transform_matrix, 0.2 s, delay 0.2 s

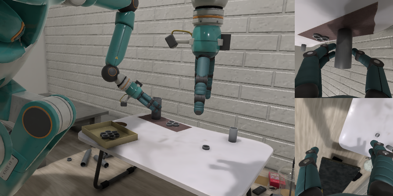R 557 106 459, 0 0 -100, 0 100 0, 126, tips 0 -75 146, 12 74 147, -12 74 147. L 357 544 318, 72 35 -59, -45 90 -1, 36, tips 0 27 145, 12 -26 146, -12 -27 146. Camera 572 -382 560, -26 94 -21, 96 27 3
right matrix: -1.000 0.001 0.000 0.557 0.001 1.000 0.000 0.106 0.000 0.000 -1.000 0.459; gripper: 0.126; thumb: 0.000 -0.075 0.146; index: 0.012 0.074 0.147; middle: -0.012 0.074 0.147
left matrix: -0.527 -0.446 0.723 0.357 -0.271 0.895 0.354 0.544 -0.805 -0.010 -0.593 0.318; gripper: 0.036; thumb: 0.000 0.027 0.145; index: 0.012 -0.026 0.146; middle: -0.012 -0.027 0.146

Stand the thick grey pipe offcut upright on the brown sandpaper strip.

left matrix: -0.528 -0.446 0.723 0.357 -0.272 0.895 0.354 0.545 -0.805 -0.009 -0.593 0.317; gripper: 0.035; thumb: 0.000 0.028 0.145; index: 0.012 -0.027 0.146; middle: -0.012 -0.028 0.146
